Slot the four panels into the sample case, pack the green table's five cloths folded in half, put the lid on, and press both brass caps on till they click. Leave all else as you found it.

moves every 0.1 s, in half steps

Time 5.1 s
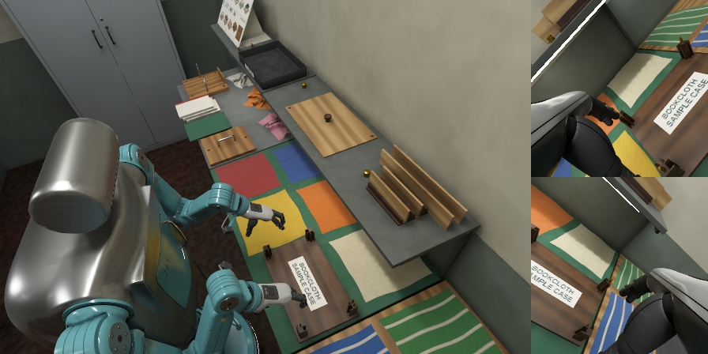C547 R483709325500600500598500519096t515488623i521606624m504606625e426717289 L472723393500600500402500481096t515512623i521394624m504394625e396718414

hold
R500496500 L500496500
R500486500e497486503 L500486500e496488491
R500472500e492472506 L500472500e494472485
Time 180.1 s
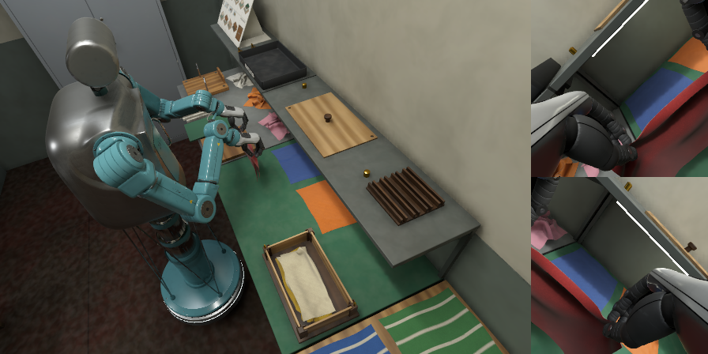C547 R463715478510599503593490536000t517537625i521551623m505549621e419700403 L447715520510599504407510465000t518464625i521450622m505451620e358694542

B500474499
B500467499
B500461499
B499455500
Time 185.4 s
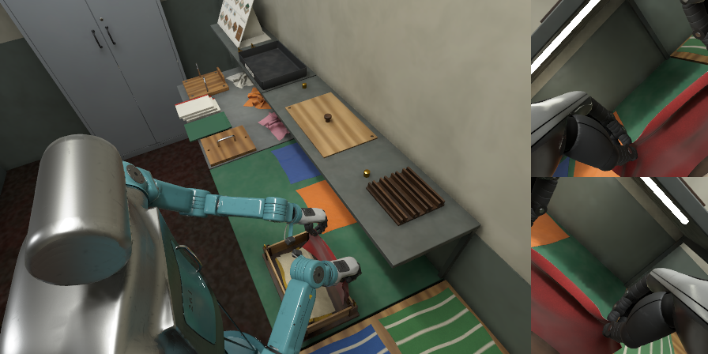C547 R532731351512599505593487535000t517537625i521551623m505549621e472696274 L515731393512599505407513465000t518464625i521450622m505451620e418695406

R480528493498500505500 L482528492498500505500
R471532488496500506500e488508488 L471532488498500505500
R463534485497500508500e487510484 L463534485497500508500
R456534482497500508500 L456534484498500510500
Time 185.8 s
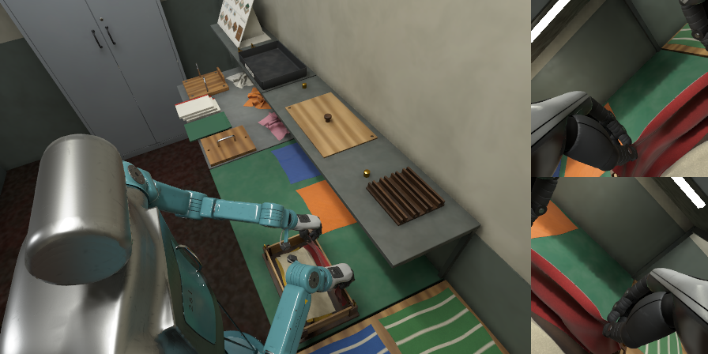C547 R526737349507600503593492535000t517537625i521551623m505549621e469698272 L509737391508600503407508465000t518464625i521450622m505451620e414697405

R451536481498500510500 L451534481498500510500e468506502
R449536482498500510500 L449536482497500508500
R451536481496500510500 L449536482495500509500
R453536481496500510500 L454538483496500512500
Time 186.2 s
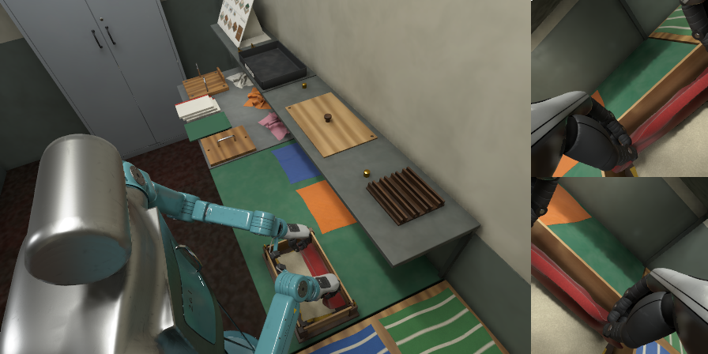C547 R515745345500600500593500536000t517537625i521551623m505549621e463701268 L498745387501600500406501465000t518464625i521450622m505451620e406698405

R458536483494500511500 L458536483496500512500
R463536485494500511500 L463536485496500512500
R469534489496500510500 L469534489496500510500
R477530492498500510500 L477528492495500509500
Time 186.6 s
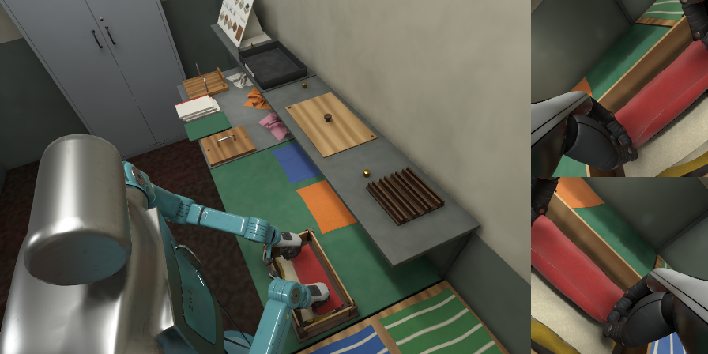C547 R506753341492600497593508535000t517537625i521551623m505549621e459703266 L490753384492600498407492465000t518464625i521450622m505451620e403700403

R485522495497500508500 L484522494497500508500
R492512497498500505500 L492514497498500505500
hold
hold
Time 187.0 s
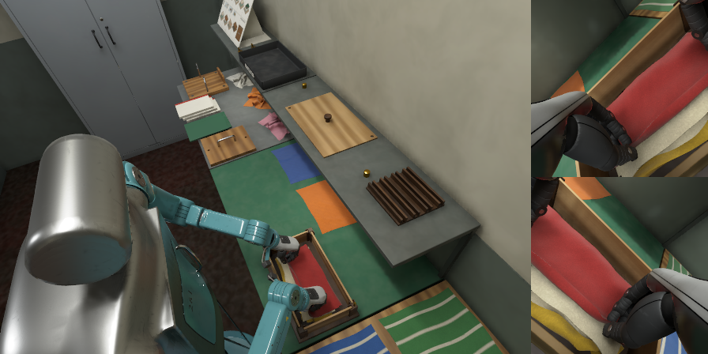C547 R504756340488599496593513535000t517537625i521551623m505549621e458703266 L488756383489599496407488465000t518464625i521450622m505451620e402700403

R500500500
hold
Rt498498500i500509503m499511505 Lt497501499i501490503m499489505
Rt497491500i500516503m499519505 Lt496508499i501482504m499480506
Rt497483499i500524502m498527504 Lt496516499i500475503m500479505
Rt499481499i500520500m499520500 Lt498518500i500480501m500484501
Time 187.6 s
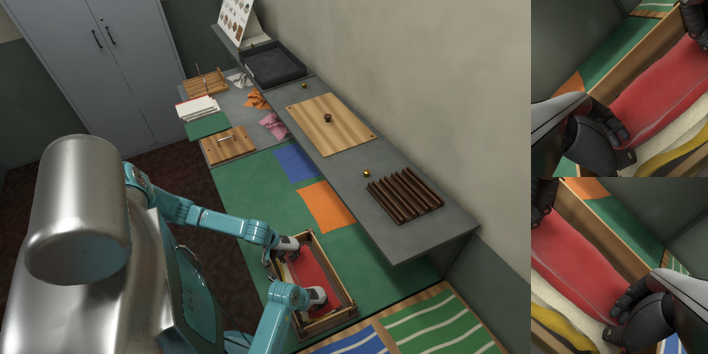C547 R504756340488599496593512535021t515530625i521566626m504566626e458703266 L488756383489599496407488465022t515470624i521434626m504434626e402700403

Rt500482499i500517499m500515499 Lt500518500i500484499m500485499
Rt501485500i500513500m501512499 Lt501515500i500488499m500485499
hold
hold
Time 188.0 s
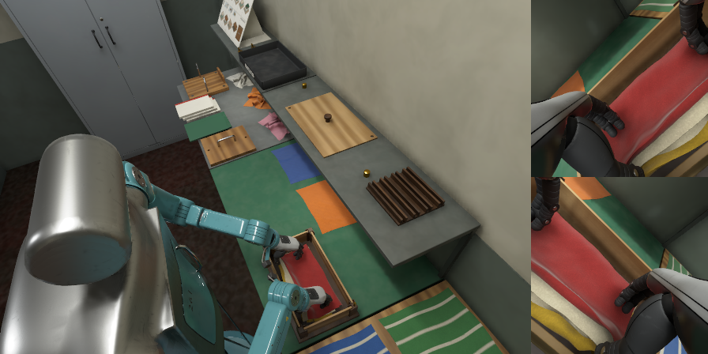C547 R504756340488599496593512535059t515510624i521585625m504584625e458703266 L488756383489599496407488465058t515490624i521416625m504417625e402700403

hold
Lt500501500
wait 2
R500498500 L500498500
R500496500 L500496500
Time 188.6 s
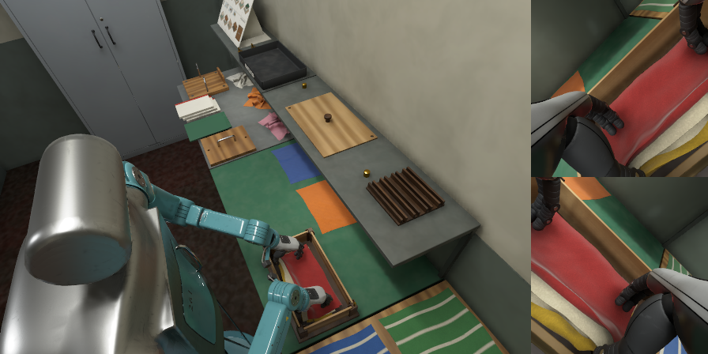C547 R504755340488599496593512535062t515508624i521586626m504586625e458703266 L488755383489599496407488465062t515492624i521415625m504415625e402700403

R500494500 L500492500
R502490499501500497500 L501488502502500499500
R502484499502500495500 L501484502503500497500
R500480500502500495500 L503480501501500493500
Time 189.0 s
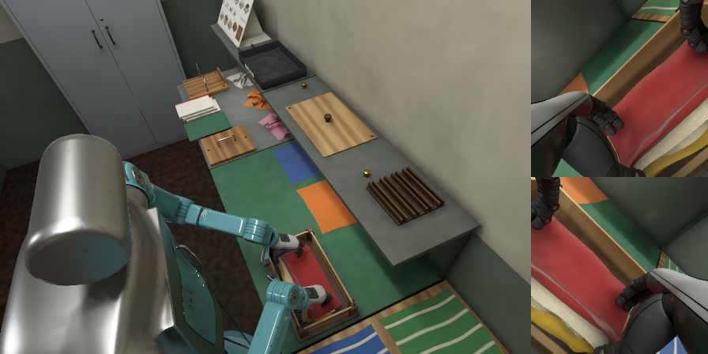C547 R504753340491600497593510535062t515508624i521586626m504586625e458703265 L488752383491600497407490465062t515492624i521415625m504415625e402700403

R500474500503500492500 L500474500503500492500
R501466502504500490500 L500468500504500490500
R501460502504500488500e502500490 L502462499504500488500
R503454501504500488500 L503454501505500487500
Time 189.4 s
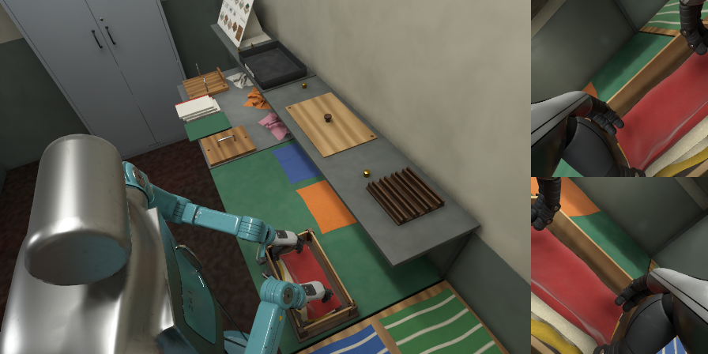C547 R505745341499600499593502536062t515508624i521586626m504586625e457704263 L489745383499600499406499465062t515492624i521415625m504415625e399699404

R507450501505500487500 L505450502505500487500e496496512
R510448498505500487500 L508448499505500487500e502496510
R511444495505500487500 L512444493505500487500e508498503
R515442489505500487500 L516442487505500487500
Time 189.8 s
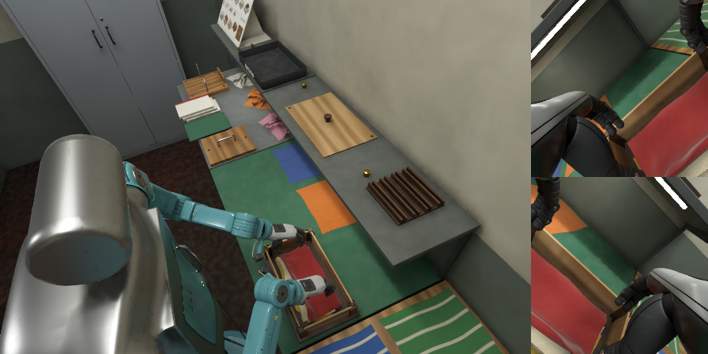C547 R507733340508600504593491535062t515508624i521586626m504586625e458704261 L491733383509600503407510465062t515492624i521415625m504415625e399699406

R519444483504500488500 L519444483504500488500
R523448477504500488500e523492477 L521448478504500490500
R522452476504500490500e530490472 L522452476505500491500
R520460476503500492500 L522458476503500492500
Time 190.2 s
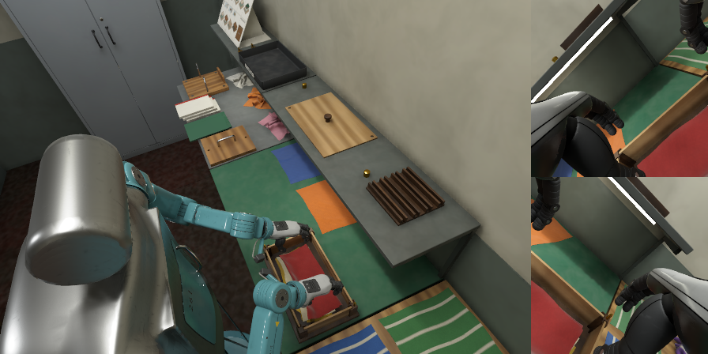C547 R512722335517598507592482535062t515508624i521586626m504586625e463702257 L496722378516598506408518465062t515492624i521415625m504415625e404700403

R518468480501500493500 L518466482503500492500
R511480489 L511480489
hold
hold
hold
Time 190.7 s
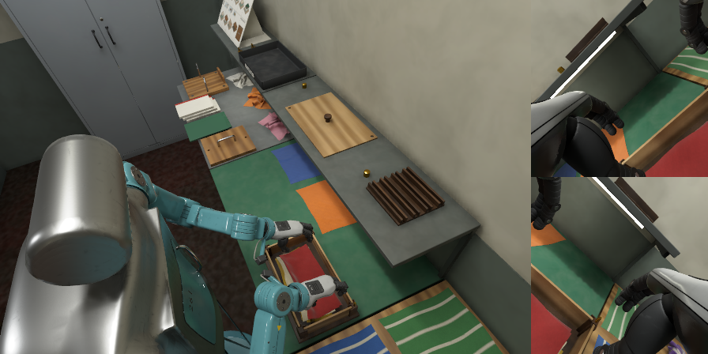C547 R514719334519598507591480535062t515508624i521586626m504586625e464702255 L498719376519598508408521465062t515492624i521415625m504415625e407700401

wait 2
B501503500
R500500500502500499500 B503510500
B505520500
L500500504 B508531501
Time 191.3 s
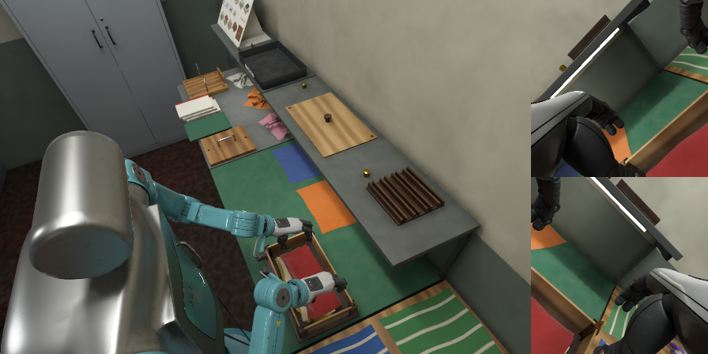C547 R514719338519598508591479535062t515508624i521586626m504586625e464702259 L498719380519598508408521465062t515492624i521415625m504415625e407700406

B511540501
B513548501
B515554501
B516558501
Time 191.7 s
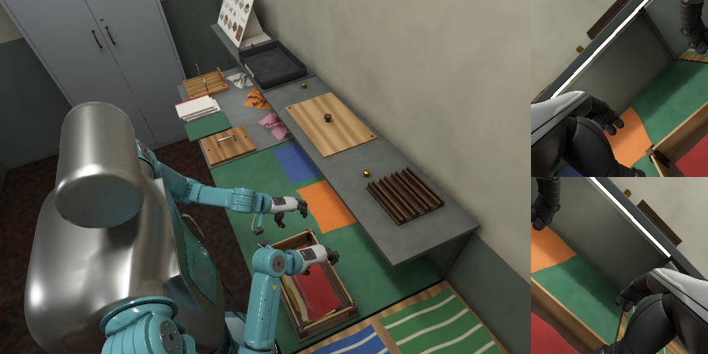C547 R512719360519598508591479535062t515508624i521586626m504586625e462702281 L496719402519598508409521465062t515492624i521415625m504415625e405700427

B517561501
B517562501
B516560501
B515557501
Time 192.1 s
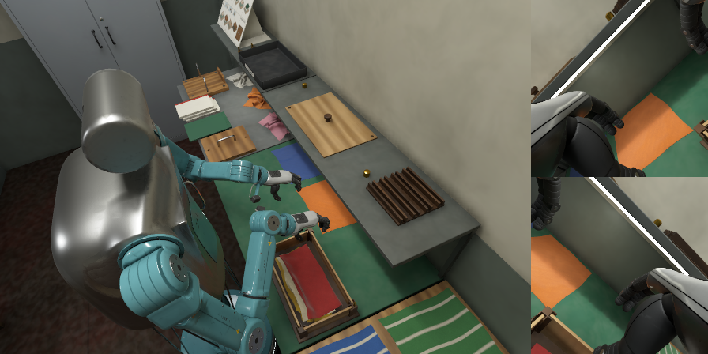C547 R509719389519598508591479535062t515508624i521586626m504586625e460702309 L493719431519598508409521465062t515492624i521415625m504415625e402700456

B515553501
B513547501
B511539501
B508530500
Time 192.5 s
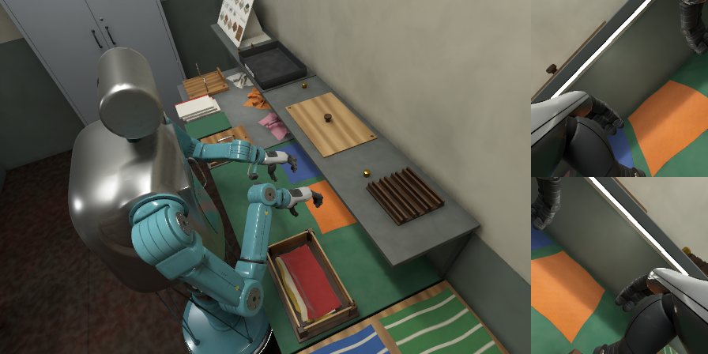C547 R507719412519598508591479536062t515508624i521586626m504586625e458702332 L491719454519598508409521464062t515492624i521415625m504415625e400700478

B505521500
B503510500
hold
hold
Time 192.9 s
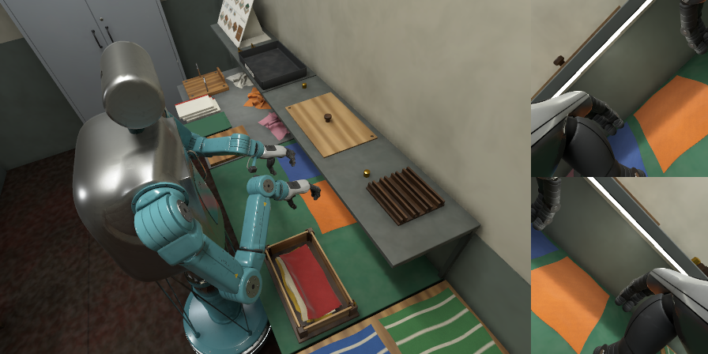C547 R507719418519598508591479536062t515508624i521586626m504586625e458702338 L490719460519598508409521465062t515492624i521415625m504415625e399700484

hold
hold
hold
hold
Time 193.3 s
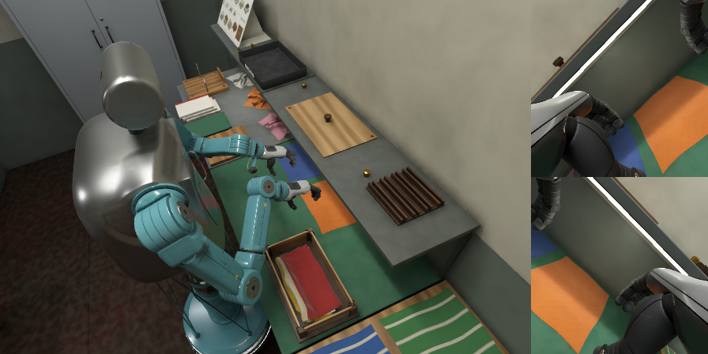C547 R507719417519598508591479536062t515508624i521586626m504586625e458702337 L490719459519598508409521465062t515492624i521415625m504415625e400700484

hold
hold
hold
R500506500e487512505 L500506500e495512487
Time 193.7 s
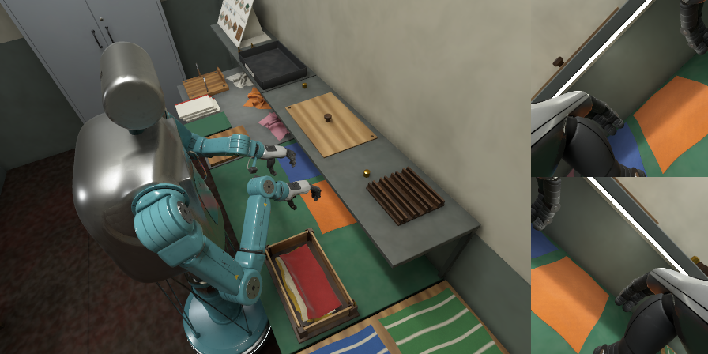C547 R507719417519598508591479536062t515508624i521586626m504586625e458702337 L490719459519598508409521465062t515492624i521415625m504415625e399700484

R500520500e466532517 L500520500e488534466
R500536500e452552525 L500536500e484554452
R500548500e448558526 L500548500e483562449
R500554500e450558525 L500554500e483560449
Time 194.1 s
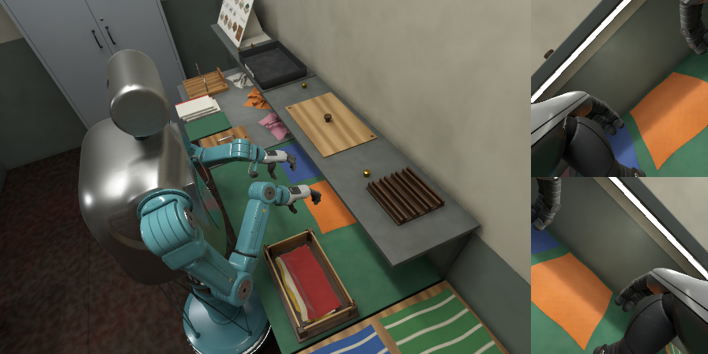C547 R507726417519598508591479536062t515508624i521586626m504586625e449711342 L490726459519598508409520465062t515492624i521415625m504415625e396710475

R500550500e458552524 L500550500e488556455
R500542500e461550525 L500542500e491552458
R500532500e464546528 L500532500e497550456
R500516500e467534531 L500516500e499540457
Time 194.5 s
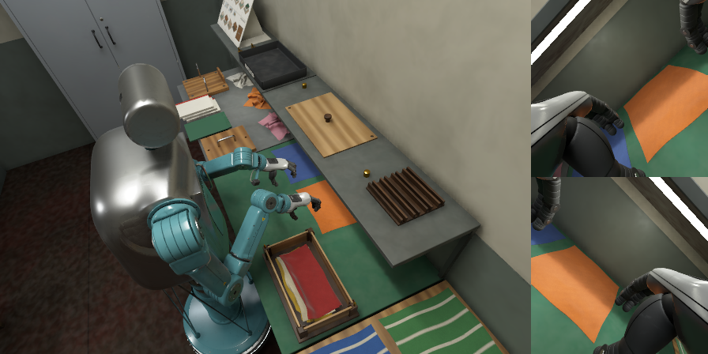C547 R507735417519598508591479536062t515508624i521586626m504586625e440722347 L490735459519598508409520465062t515492624i521415625m504415625e394722465

Re477516523 Le500518470
hold
hold
hold
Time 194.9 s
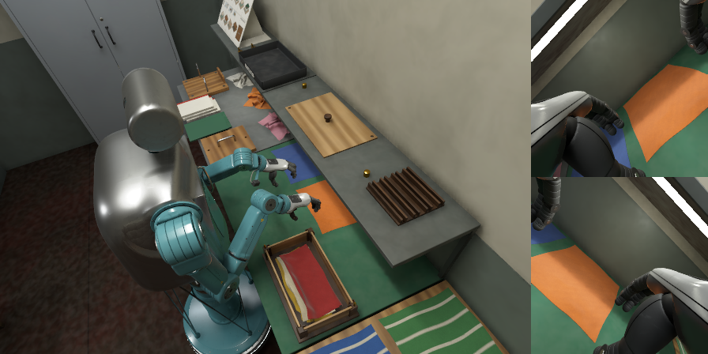C547 R507736417519598508591479536062t515508624i521586626m504586625e437724350 L490735459519598508409521465062t515492624i521415625m504415625e394724462

R513504505500500496500e520500490 L515504505501500497500e508498518
R530506509503500492500e542498480 L531508511503500492500e516494539
R547510515506500489500e559494475 L548510517505500487500e524490553
R560514520507500486500e570490475 L560514520505500485500e531490548
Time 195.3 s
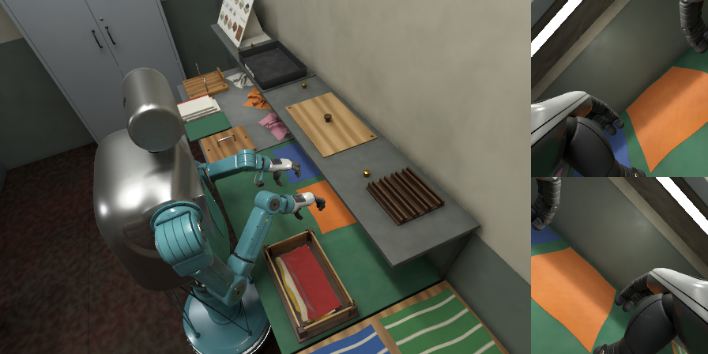C547 R513737419525596510590474535062t515508624i521586626m504586625e445723347 L497737461524596510410526465062t515492624i521415625m504415625e397723468

R569520521505502487500e577484481 L569518521505502485500e540486544
R573524524504502490500e578478489 L573524524504502490500e546486533
R573532524501500497500e580472499 L574532526500500496500e553486517
R572540522500500504500e568472513 L572540522497500503500e559480517
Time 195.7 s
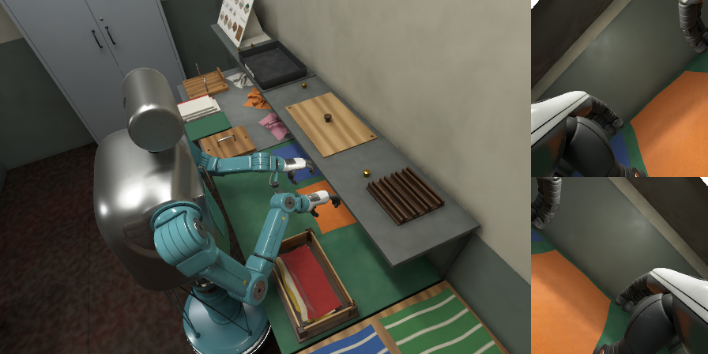C547 R528742424531594512588467534062t515508624i521586626m504586625e461719345 L512742467531594512412533466062t515492624i521415625m504415625e407720475

R569544521498500510500e554474530 L569546521495502509500e568474522
R566548522495500515500 L568548522493502514500e575466523
R564550523493500520500 L564550523491500519500e581460518
R559550521490498524500 L560550520490500524500e581456503
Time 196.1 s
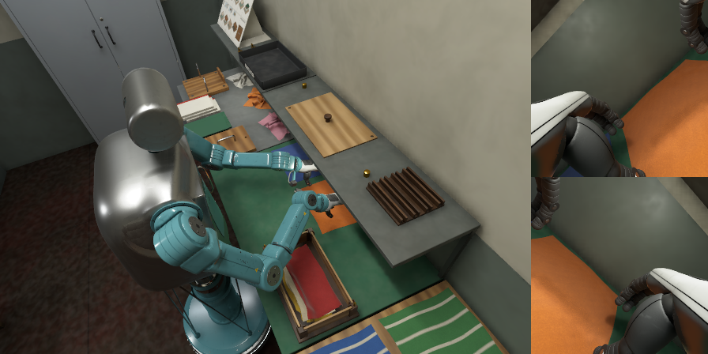C547 R543752428521597508591477534062t515508624i521586626m504586625e473712353 L526752471521597508409523465062t515492624i521415625m504415625e423713479

R548542517490498524500 L550544516490500524500
R537534515493500520500 L539534510491500521500
R524526512495500515500 L525524507494500516500
R518518506496500512500 L518518506496500510500
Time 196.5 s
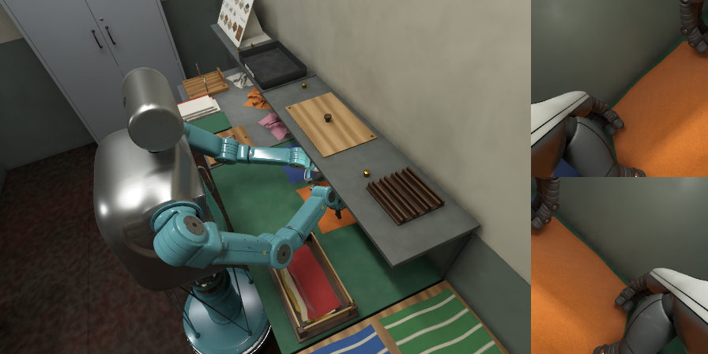C547 R551760431506600502593493535062t515508624i521586626m504586625e480704364 L534760474506600502407506464062t515492624i521415625m504415625e437705476

R510516504496500510500 L510516504498500510500
R505516502497500508500 L506516500497500508500
R501514502 L503514501
R500512500 L500512500
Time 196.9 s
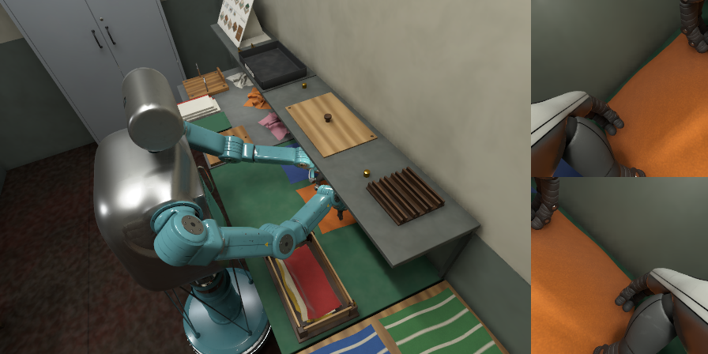C547 R552764432500600500594500535062t515508624i521586626m504586625e482700369 L536764474500600500407500464062t515492624i521415625m504415625e441702474

R500508500e508494499 L500508500
R500504500e511494495
L500504500
hold
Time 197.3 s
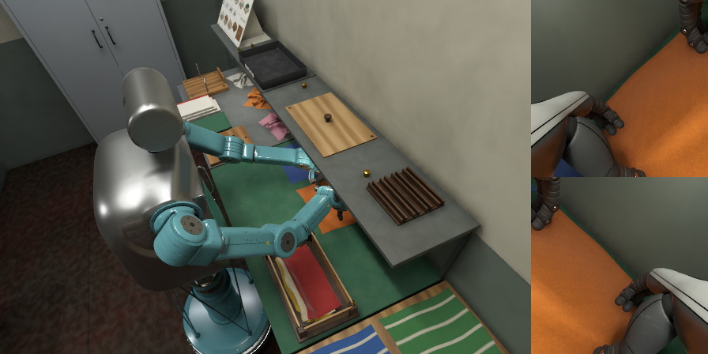C547 R552764432501600500593499536063t515508624i521586626m504586625e483699368 L536765474500600500407501464062t515492624i521415625m504415625e442702474

hold
Lm500499501
R500506500 L500506500
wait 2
Rm499500501 Lt502492500i500508500m500507500
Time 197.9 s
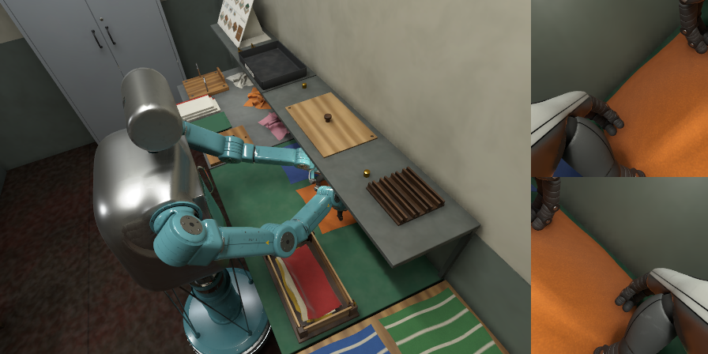C547 R552764432501600500593499535063t515508624i521586626m504586625e484699368 L536765474501600501407501464062t515492624i521415625m504415625e442702473

Rt500500501i501500500 Lt503482500i500510501m500510501
Li500510501
R499506498 Li500510500m500510500
Rt501501500 Li500509500m500511499
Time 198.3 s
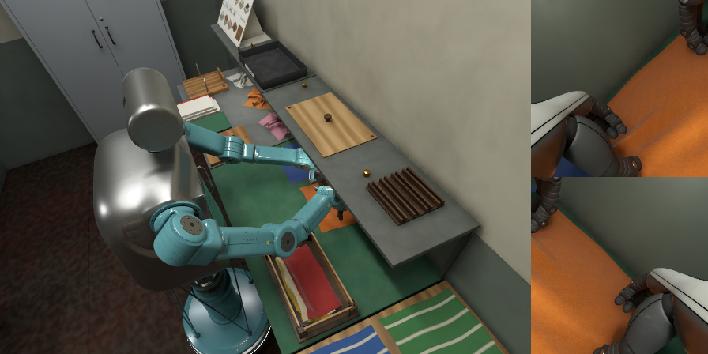C547 R552764432501600500593499536063t514508625i522586626m504585626e484699368 L536764474501600501407502464037t517476625i521428626m504422627e442702474

Rt501502500i499498500m501499500 L496508500499500503500m500511499
Rt501506500i499496500m501497500 Lm500510499
Rt501510499i499493499m500496499
Rt501509500i500495500
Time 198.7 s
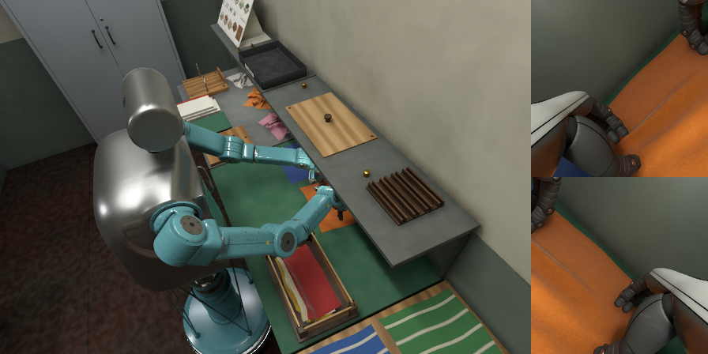C547 R552764432500600500593500536057t515509625i521580625m504583625e484699368 L536764474501600501407501464029t517475624i521432626m504431626e442702474

Rt501507500m500496500
Rm500497500 Li500501499
Rt501504500
Rt501507500i500493500m500493500
Rt502516500i500490500m500491501
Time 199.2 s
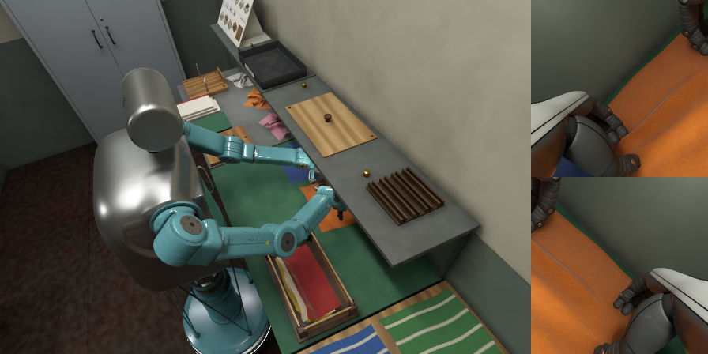C547 R552764432500600500593500536052t515510625i521577626m504578625e484699368 L536765474501600500407501464027t517474624i521432625m504432625e442702474

Ri500490500m500491501
Ri500492500m500491500
hold
hold
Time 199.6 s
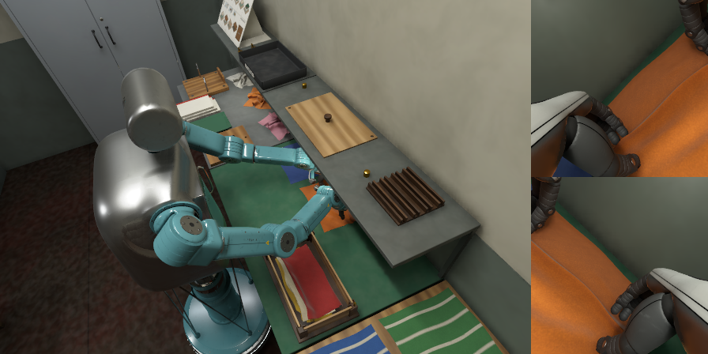C547 R552764432500600500593500536034t516519625i521567626m504569626e484699368 L536765474501600500407501464027t517474624i521432625m504432625e442702474

hold
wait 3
Lt501489500i501507500m500508500
Lt501488500i501508499m500511497
Lt501487500i500509499m501511497
